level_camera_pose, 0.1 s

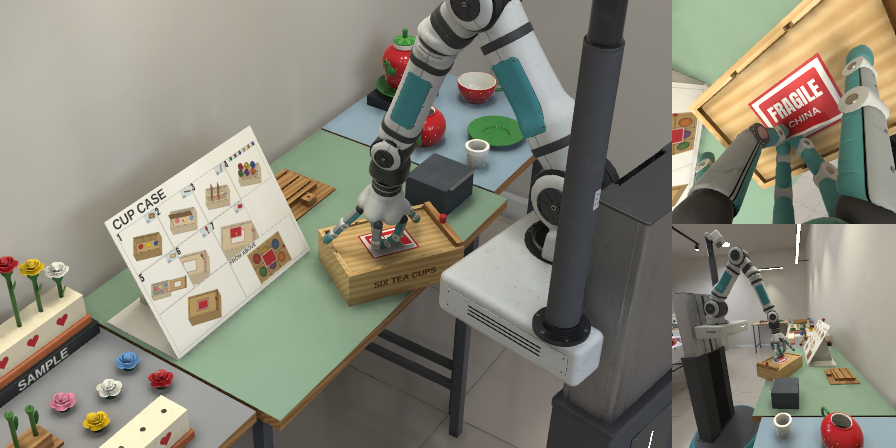R 77 1341 1777, -9 98 15, 37 17 -91, 0, tips 0 -5 146, 100 -33 140, 6 6 147, -5 6 147, -100 -32 140. Base. Camera 1435, 0 59 81, 100 1 0
R519835694491598515537517409000t500500500i500500500m500500500r500500500l500500500 B500500500

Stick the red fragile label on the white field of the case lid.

R519836694491598515536518408007t500516490m489487489r515484484l499500500
